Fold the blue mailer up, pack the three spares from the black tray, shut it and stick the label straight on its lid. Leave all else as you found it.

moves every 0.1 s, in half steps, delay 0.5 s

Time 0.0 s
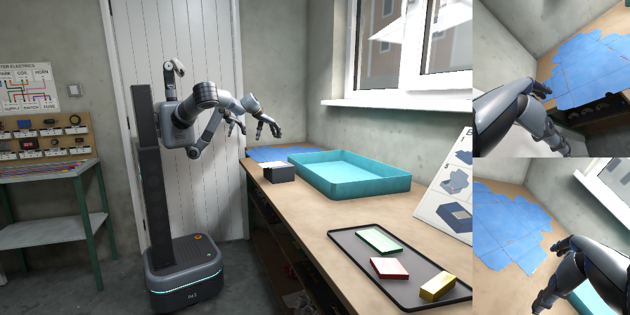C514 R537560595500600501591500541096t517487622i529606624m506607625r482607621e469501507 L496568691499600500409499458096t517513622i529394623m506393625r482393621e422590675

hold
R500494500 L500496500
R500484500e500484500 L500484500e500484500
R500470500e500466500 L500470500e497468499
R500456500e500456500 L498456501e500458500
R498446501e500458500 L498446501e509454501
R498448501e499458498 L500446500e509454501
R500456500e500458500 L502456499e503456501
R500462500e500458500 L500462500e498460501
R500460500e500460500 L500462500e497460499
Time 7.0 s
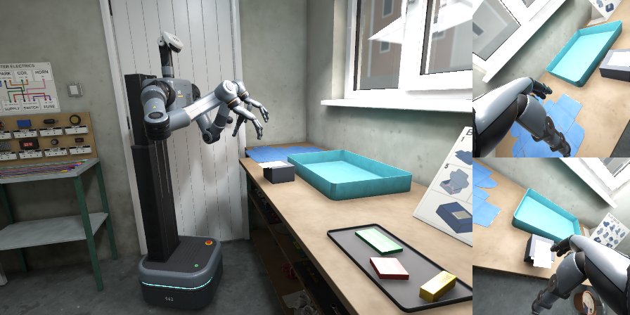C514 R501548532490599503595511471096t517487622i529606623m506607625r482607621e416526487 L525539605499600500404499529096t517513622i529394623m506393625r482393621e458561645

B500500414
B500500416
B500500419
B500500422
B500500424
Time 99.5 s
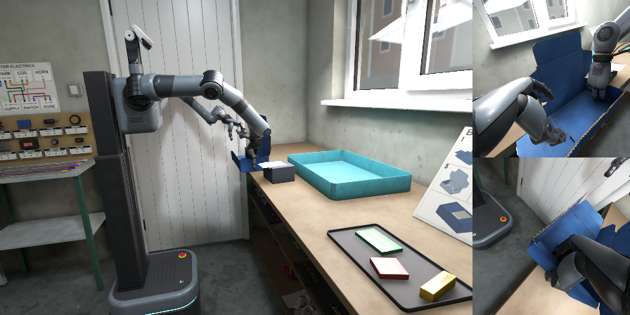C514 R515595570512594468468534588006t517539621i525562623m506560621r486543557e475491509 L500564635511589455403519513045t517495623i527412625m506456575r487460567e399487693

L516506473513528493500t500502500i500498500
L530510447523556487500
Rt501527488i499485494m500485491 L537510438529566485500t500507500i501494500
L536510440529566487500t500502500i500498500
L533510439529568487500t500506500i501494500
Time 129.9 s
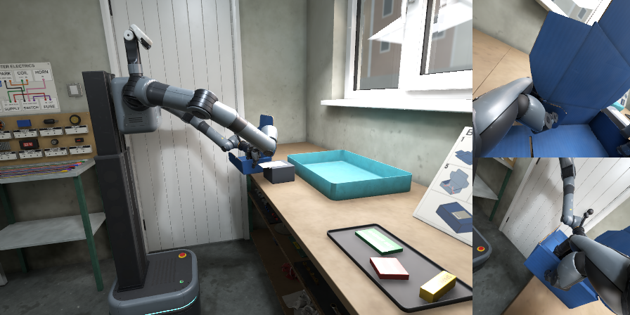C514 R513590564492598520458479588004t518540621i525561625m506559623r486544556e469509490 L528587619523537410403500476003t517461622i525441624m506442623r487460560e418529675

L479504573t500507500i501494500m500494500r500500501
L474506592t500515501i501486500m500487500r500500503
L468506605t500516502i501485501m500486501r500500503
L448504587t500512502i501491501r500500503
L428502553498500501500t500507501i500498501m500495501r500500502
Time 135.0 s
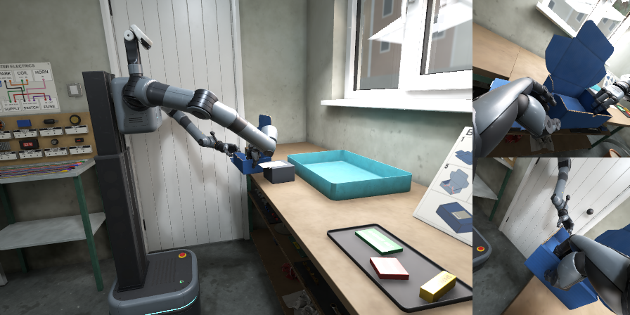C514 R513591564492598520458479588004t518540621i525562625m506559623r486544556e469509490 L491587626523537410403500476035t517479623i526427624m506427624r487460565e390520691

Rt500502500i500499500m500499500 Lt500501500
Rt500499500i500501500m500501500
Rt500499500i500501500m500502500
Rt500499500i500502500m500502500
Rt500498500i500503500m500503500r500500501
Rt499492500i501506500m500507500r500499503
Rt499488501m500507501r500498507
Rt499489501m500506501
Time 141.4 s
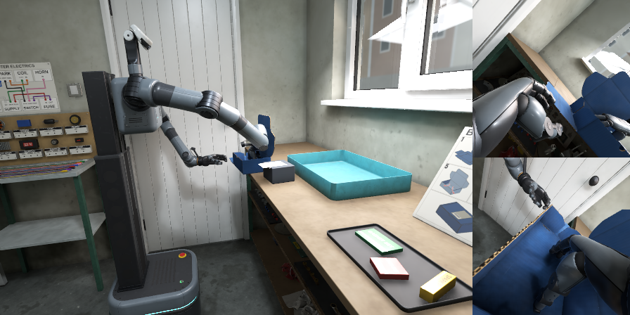C514 R517598591507600505478497597094t516490622i528600625m506601624r487540561e473511507 L471599643574503433433501426042t517482623i526424624m506424624r487460566e371533685

Rt501515504m500495501r500500499 L555506506e533508492
Rt501518504i500495501m500493501r500501498 L544474505501500504500
Rr500501497 L524438502504500505500
Rt501514503i500496501m500495501 L513418500513506506500
Rt501511503i500497501m500496501 L511416496520514508500m500499500
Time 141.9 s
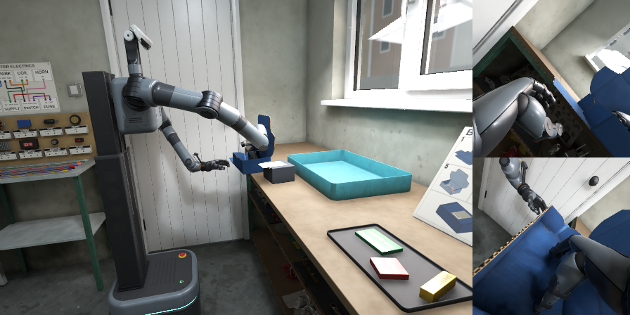C514 R517598591507600505478497597094t516489622i528599626m506600624r487542560e473511507 L478610645574503433433501426042t517482623i526424624m506424624r487460566e377542679

Rt501509502i500498500r500500499 L514424493529526509500
Rt501508502m500497501 L518434491537536508500t500501500i500498500m500498500
L521446493544540503500m500499500
Rt501508502 L523456494547540496500t500502500i500497500m500499500e520438520
Rt501506502i500501500m500499501r500500501 L525466493549540489500i500497501m500499500
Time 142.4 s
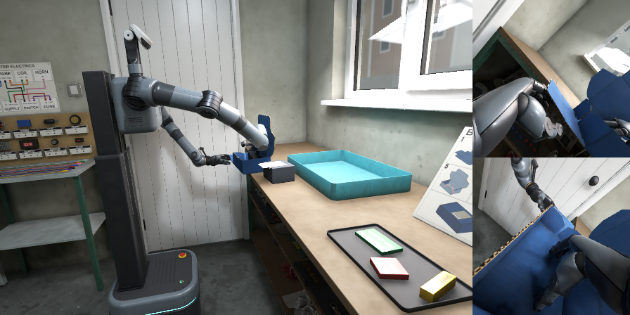C514 R517598591507600505478497597093t516491623i528600626m506601624r486543558e473510507 L484596645572510431431503428042t517482623i526424624m506424624r487460566e376530687

Rt501505501r500499502 L525472493550538484500i500497501
Ri500502499m500500501r500499503 L527478492546538481500t500502500i500497501m500498500
Rt501507502i500499500m500499501r500499504 L528480490542540476500m500499500
Rt501513504i500497501m500496501r500500502 L531484491539542471500t500502500i500496500m500498500
Rt501512503r500500499 L535488490531542468500i500497500m500499500
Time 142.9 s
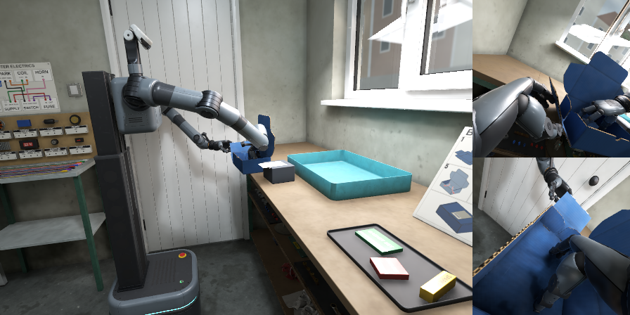C514 R517598591507600505478497597093t516490623i528598626m506600624r486542557e473511507 L487581642548540422412524458044t517484623i526423624m506423624r487460566e380513694

Rt501510503i500499500m500497501 L534492488526546465500t500503500i500495499m500497500
Rt501513503i500497500m500495500r500501497 L534494488526548465500t500501500i500497499m500499500
Rt501511503m500496501 L535494490524548466500t500502500i500495499m500498500
Rt501509503i500499500m500497501r500501498 L536494489523550464500i500497500
Rt501508503m500498501 L532498482516544467500t500503500i500496500m500498500e569512473
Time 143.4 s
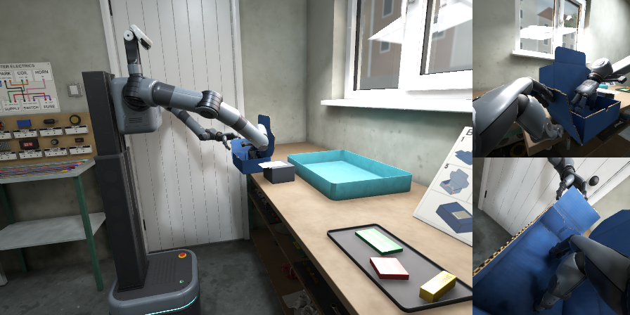C514 R517598591507600505478497597093t516490623i528599626m506600624r487541561e473511507 L493575640532563429414551507049t516486623i527420625m506421624r487460566e390509694

Rt501507503i500501500 L527502473507538472500t500501500
Rt501507502m500499501r500500501 L525504468502534476500t500502500i500497500m500498500
Rr500499502 L524506466503532478500
L522510467502528482500
Rt501508502m500498500 L520512467502520487500
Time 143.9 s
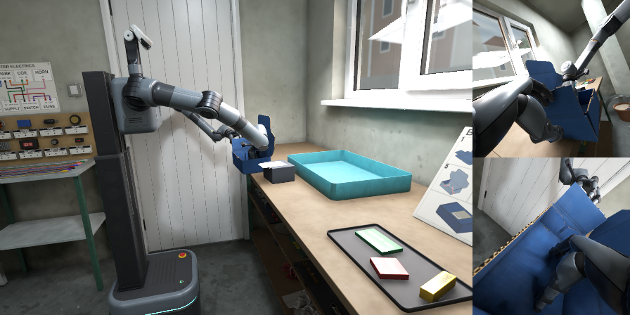C514 R517598591507600505478496597092t516490623i528598626m506600624r486543557e473511507 L501573637524570432449568552054t516488623i527416624m506418624r487460566e408512688

Rt501506502 L516516467502512493500i500499501
Rt501505502i500500499m500499501r500500501 L514520467504504499500i500499501
Rr500500502 L512526468507500502500i500500501
Rt501507502i500499500m500498501 L511530473508500504500t501499501i500499500m500500501
Rt501508502 L507526489508500504500i500502500
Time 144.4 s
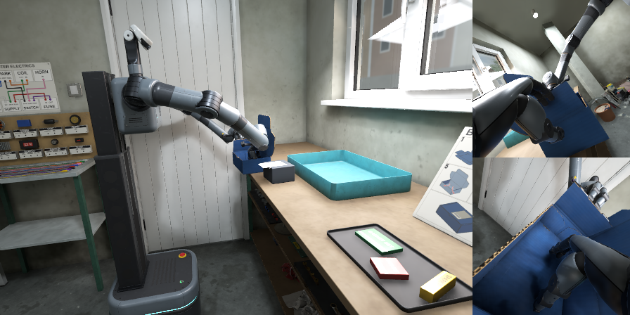C514 R517598591507600505478497597094t516490623i528599626m506601624r487542559e473510507 L506574627518567428483574565058t516490623i527414624m506416624r487460566e422518679

Rt501507502r500500499 L502520512510500503500t500498500i500502499m500501500
L500518523t500501500m500503500
Rt501507502 L501518525505498502500t500501500i500504500m500505500
Rt501506502i500501500m500499501 L500522519505500502500i500505500
Rt501505501i500502499r500500501 L503522514505500502500i499505500m500505500
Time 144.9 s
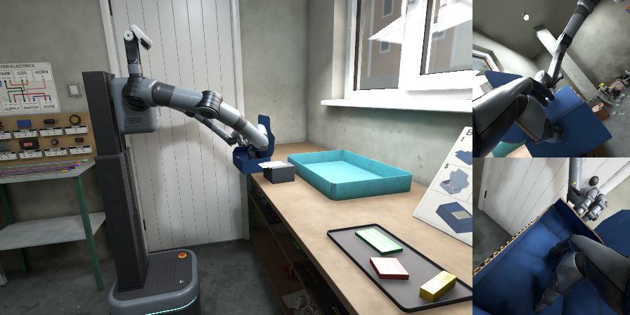C514 R517598591507600505478496597093t516490623i528598626m506600624r487542561e473511507 L507578620516570431484571568059t517490624i527413625m506417624r487460566e425520675

Rt501507502i500501500r500499502 L503520509505500502500i500505500
Rt501511503i500498501m500497501r500500501 L503520509508500504500t500498500i500501500m500501499
Rt501509502r500501498 L504518505512500504500t500493500i500503500m500503499r500500499
Ri500498500r500501497 L503516503517500505500r500500498
Rt501508502 L504520501526500508500
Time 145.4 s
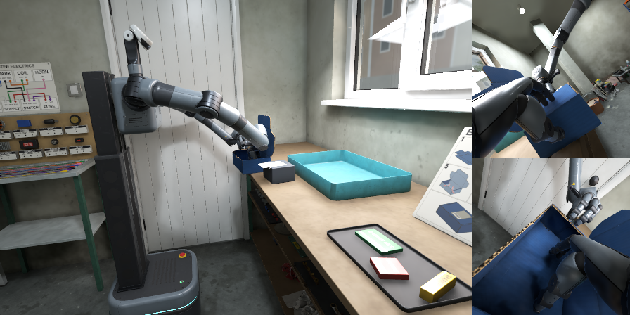C514 R517598591507600505478497597093t516490623i528599626m506601624r487542560e473511507 L506582625515574435484567572057t517490624i527419625m506416625r487460566e424520676

Rt501507502i500499500m500498500 L505522496533500509500r500500498
Rt501505501i500499500 L506526492538500510500
Rm500499500r500500502 L505532490538500512500
Rt502503501i500499500r500499503 L506538487538500512500
R501530497i500500501r500499504 L506544487541500513500t500497499i499507500m500506501e528462488
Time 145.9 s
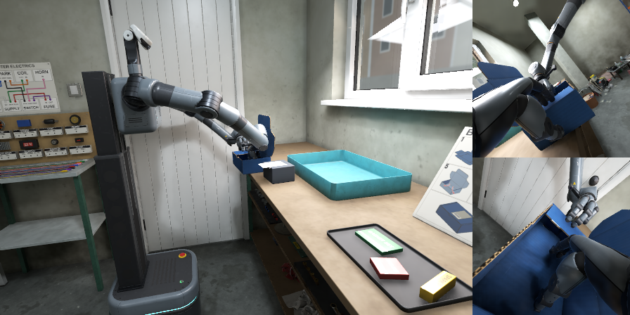C514 R517598591507600505478497597094t515490623i528600625m506601624r487542558e473510507 L506584626513582444482558580051t517484624i527418625m506416624r487460565e425516677

Rm500499500 L506550487545498512500t500496499i499507500m500506501r500499499e531460485
R501528497r500500503e499504504 L505558490547498513500t500495499i499507500m500506501e534460477
Rt502502501m500499500 L504564494550498514500t500494499i499507501m500505501
Rm500499500 L504570499550500514500t501494499i499507501m500505501r500500499
R514512503499500503500i500499500r500499501 L514512503499500503500t501495499m500502502
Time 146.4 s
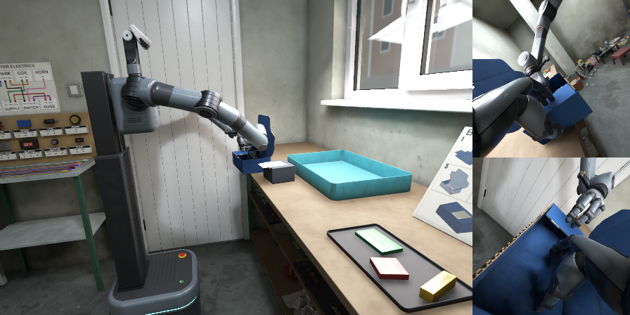C514 R517598591508600504479497598094t515491623i529601625m506602624r487541561e473511507 L507581625508594467480534592048t517483624i527419624m506418623r487460564e428504678

Rr500499501 Lt500500501i500500503m500498503r500500501
R511512502 L513500512t499506501i500496501m500497501r500501503
R499512498 L499504504504498499500t499509501i501494501m500496501r500501504
Lt500508501m500497501
Li500497500r500500502
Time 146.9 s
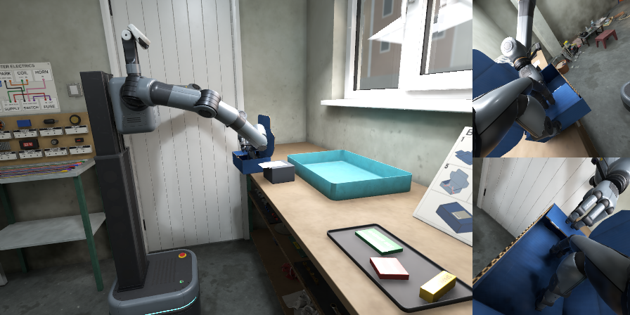C514 R516598590508600505478497598092t513493623i529602625m506602625r487541564e473509507 L507581622502600493479508598032t517476622i526428622m506427622r487459562e433496675

Rr500500501 Lt500502500i500499500
R499512498t500502500i500498500m500495500 L503504501t500497500i500502500m500501501
R500512494t500514503i499492502m500489501r500500499 L502504499498500501500t500494500i500505500m500506500
R500510489501498502500t501530503i499485502m500481499r500500498 L503504497496500499500m500505500
R499510485501496502500t502547501i498477502m500476498r500500497 L501504497496500499500i500504500m500506500
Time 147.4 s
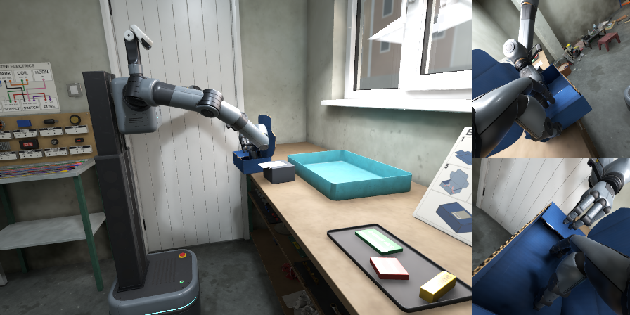C514 R518598591508600504479498598093t516492623i529601625m506601624r487540564e473509508 L508580623504599484478517596044t517483624i526423625m506422624r487460566e431496676

R497510486t502542499m500483498r500500497 L501504497496500499500t500500499i500500499m500501500
R497520492t502531496i499487499m500494499r500500497 L501504497494500500500t500501500i500499500
R496528501501498504500t503512497i500500499m500505501r500500497 L502504499494500500500t500502500i500498500
R496534506t502479497i501512498m500514502r500500505 L502506499493498498500t500504501i500496501m500497500
R494538506t503470497i502522498m500518502 L502506499493498498500t500503500i500498500m500499500
